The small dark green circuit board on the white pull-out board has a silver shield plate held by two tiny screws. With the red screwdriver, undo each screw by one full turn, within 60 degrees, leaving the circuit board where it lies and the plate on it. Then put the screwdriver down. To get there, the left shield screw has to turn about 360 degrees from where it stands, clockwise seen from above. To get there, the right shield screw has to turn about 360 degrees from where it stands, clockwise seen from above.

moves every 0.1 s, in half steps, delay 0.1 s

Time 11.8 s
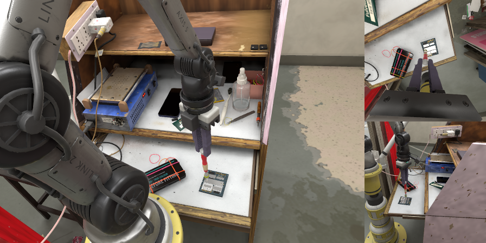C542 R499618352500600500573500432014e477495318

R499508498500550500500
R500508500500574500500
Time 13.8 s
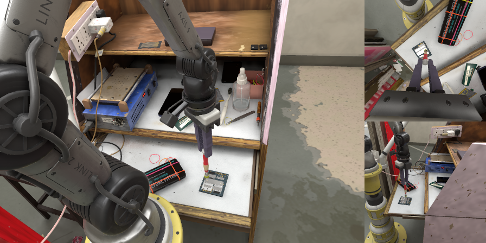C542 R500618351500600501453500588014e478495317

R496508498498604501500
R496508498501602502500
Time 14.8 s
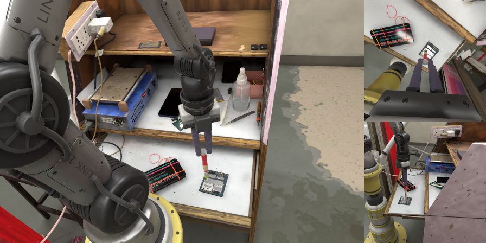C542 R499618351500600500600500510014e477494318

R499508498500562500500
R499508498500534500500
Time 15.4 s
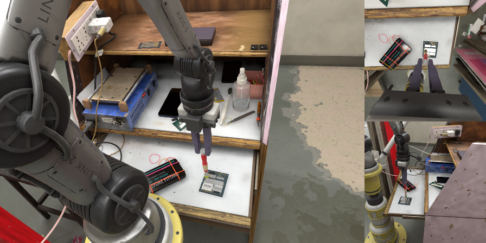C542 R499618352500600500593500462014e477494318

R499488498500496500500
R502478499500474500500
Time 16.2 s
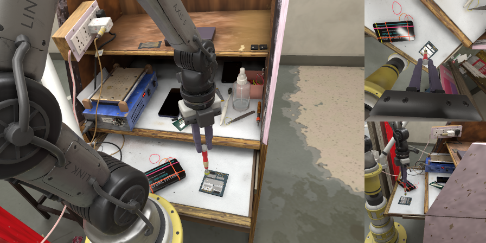C542 R500614351500600500592500540014e475493314

R511500498500392500500
R512500497500394500500
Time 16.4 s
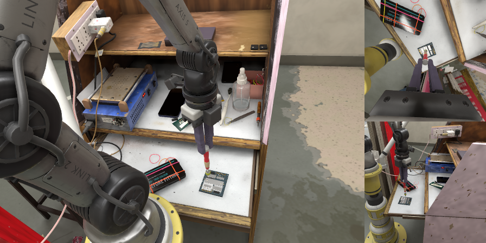C542 R501614350500600500568500573014e476493314

R512500497500394500500
R511500498499392498500
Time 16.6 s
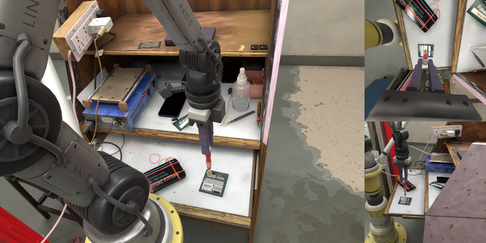C542 R502614350500600500533500594014e476493314

R511500498499392498500
R512500499500392500500
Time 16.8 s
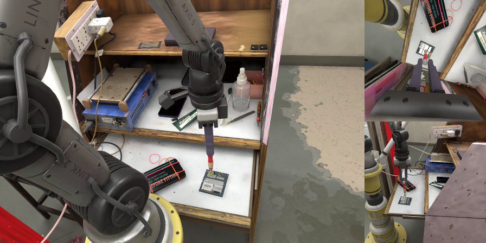C542 R503614350500600500493500600014e477493314

R512500499500392500500
R511500498500392500500
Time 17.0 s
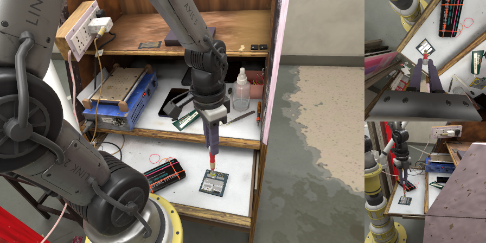C542 R505614350500600500453500588014e478493315

R511500498500394500500
R509500499499394498500
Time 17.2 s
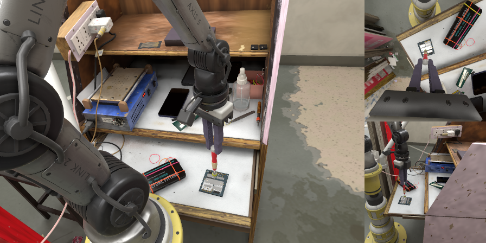C542 R506614349500600500422500562014e478493315

R509500499499392498500
R507498500500392500500
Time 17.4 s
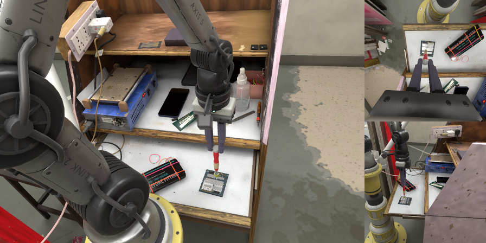C542 R507614349500600500403500526014e479493315

R506498498500392500500
R504500499500392500500
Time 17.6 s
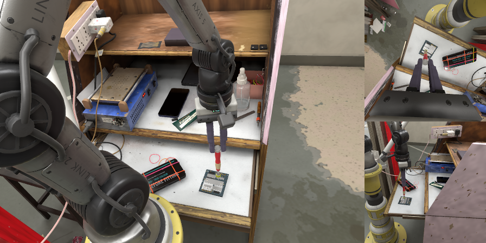C542 R508614349500600500401500485014e479493315

R504500499500392500500
R502500499500394500500
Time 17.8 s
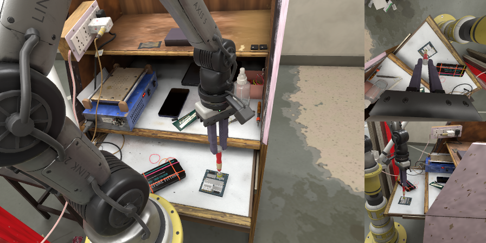C542 R508614349500600500416500446014e480493315

R501500497500394500500
R499500498500392500500
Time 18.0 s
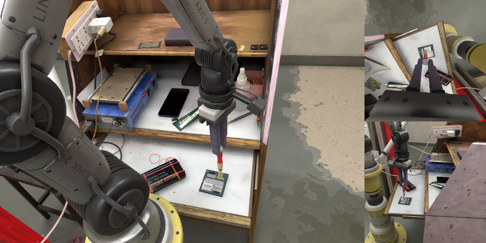C542 R509614349500600500444500417014e480493315

R499500498500392500500
R497500499500392500500
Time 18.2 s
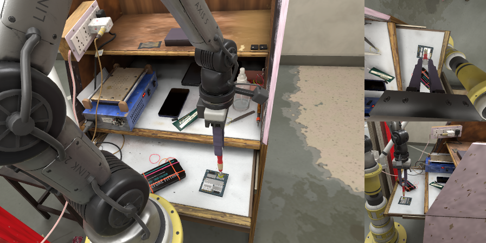C542 R508614349500600500482500402014e480493315

R499500498500398500500
R499500498500420500500
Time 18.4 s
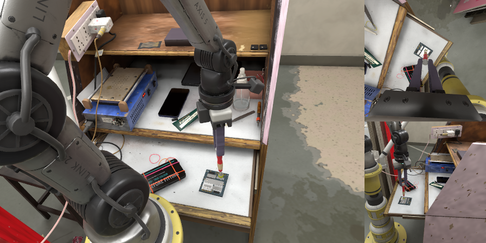C542 R508614349500600500523500403014e480493315

R499500498500448500500
R500500500500474500500
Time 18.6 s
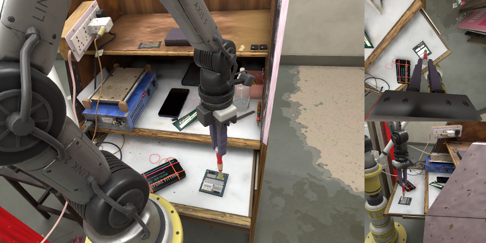C542 R508614348500600500553500415014e480493315

hold
hold
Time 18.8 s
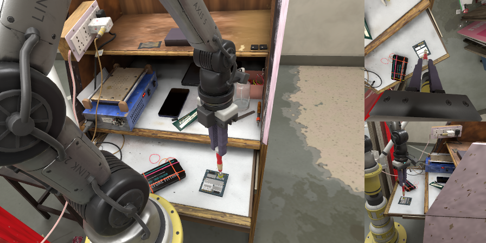C542 R508614348500600500562500422014e479493315

R500500500500500500500
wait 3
R500506500
R500512500
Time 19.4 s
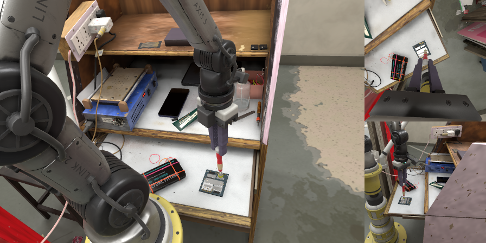C542 R508614348500600500562500422014e480493315

R500514500
R500514500e502510503
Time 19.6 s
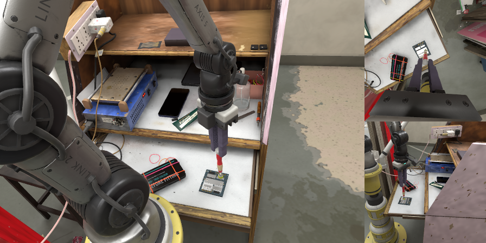C542 R508615348500600500562500422014e480494316

R500512500
R500510500
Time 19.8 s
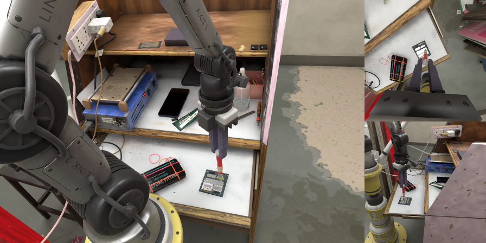C542 R508617348500600500562500422014e481495316

R499510498
R499508498
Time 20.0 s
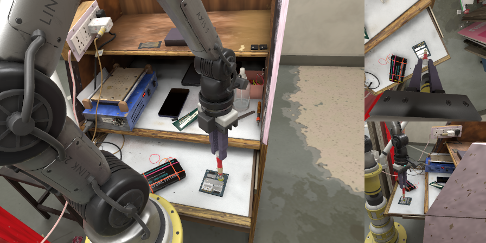C542 R508618348500600500562500422014e481495317

hold
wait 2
R497508499500524500500
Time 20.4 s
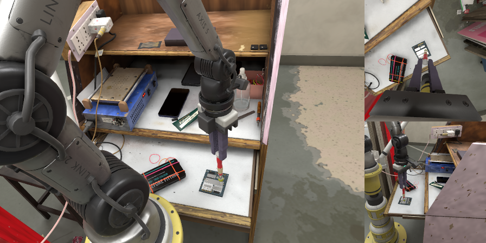C542 R508618348500600500562500422014e481495317

R497508499500550500500
R500508500501574502500
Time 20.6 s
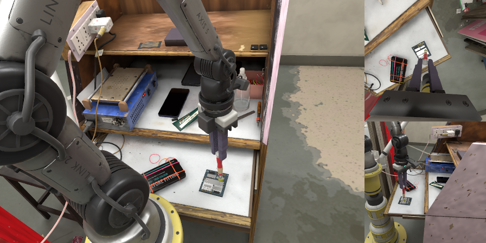C542 R508618348500600500556500417014e481495317

R500508500501594502500
R500508500500602500500
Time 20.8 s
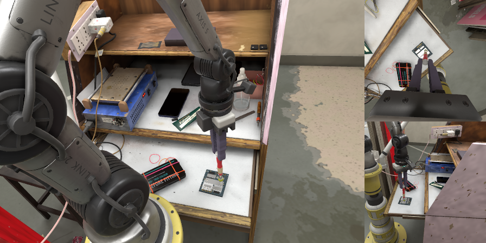C542 R508618349500600500532500405014e481495317

R500508500500602500500
R502508499500604500500
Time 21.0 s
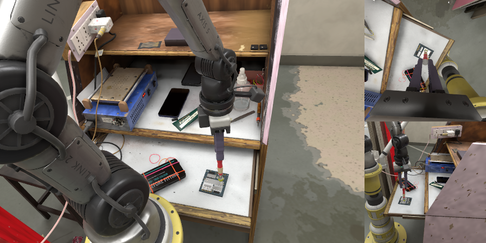C542 R508618349500600500494500400014e481495317

R502508499500604500500
R501508497500602500500
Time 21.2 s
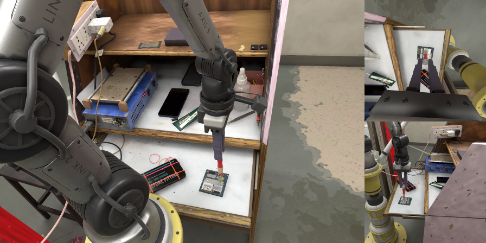C542 R509618349500600500457500410014e482495317

R501508497500602500500
R501508497500604500500
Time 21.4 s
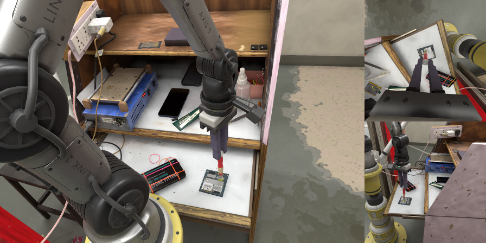C542 R509618349500600500426500433014e482495317

R501508497500604500500
R499508496500604500500
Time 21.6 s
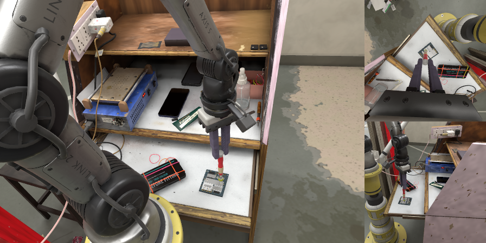C542 R509618349500600500406500467014e482495317

R499508496500604500500
R499508496500602500500
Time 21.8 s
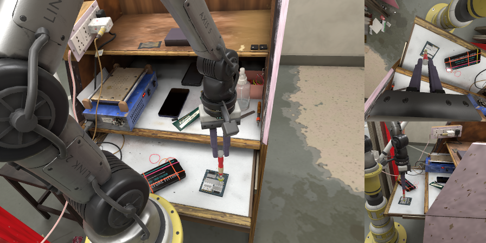C542 R509618349500600500400500505014e482495317

R499508496500602500500
R498508494500604500500
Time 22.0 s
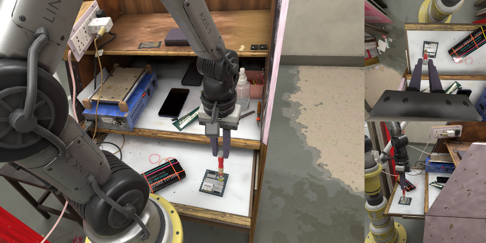C542 R509618348500600501410500543014e482495317

R497508495501604502500
R497508495499604503500
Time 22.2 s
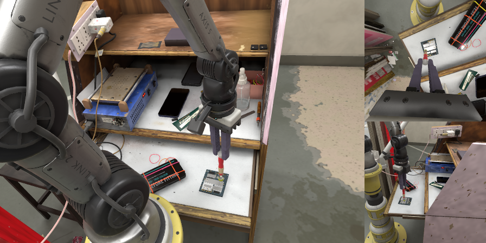C542 R509618348501600501433500574014e482495317

R497508495499604503500
R495508496498602501500
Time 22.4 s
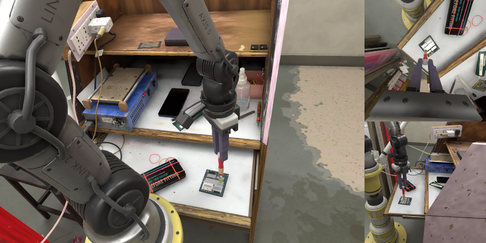C542 R509618348500600501467499594014e482495317

R495508496498602501500
R495508496499604503500
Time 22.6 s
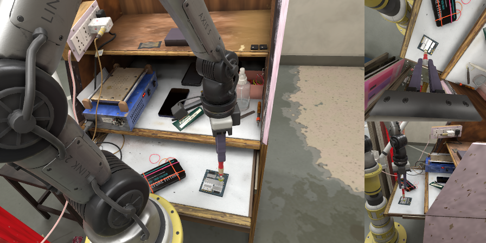C542 R509618348501600501505499600014e482495317

R496508498501604502500
R494508499501604502500
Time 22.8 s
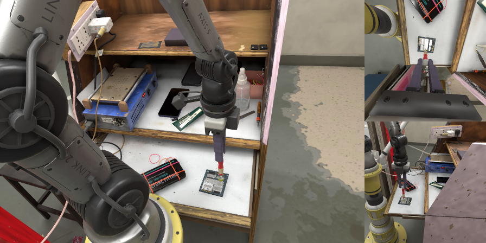C542 R509618348501600501543499590014e482495317

R494508499499604503500
R496508501499602503500e500508500
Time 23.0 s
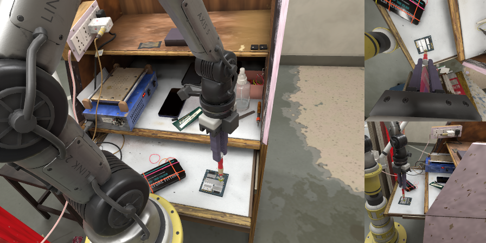C542 R509618348501600501574499567014e481495317

R496508501500602500500
R496508501500604500500
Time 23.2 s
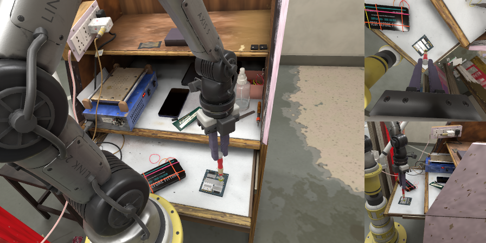C542 R508618348500600500594500534014e481495317

R497508499501600502500
R497508499501584502500
